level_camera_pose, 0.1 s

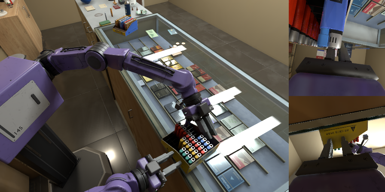R 71 563 215, 83 24 51, -52 0 85, 30. L 208 535 296, 42 59 -69, 85 0 52, 16. Camera 610, -4 74 68, 100 5 0
R518641304583524551448500585030 L552634324542559431585500552016

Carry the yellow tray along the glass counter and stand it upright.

hold
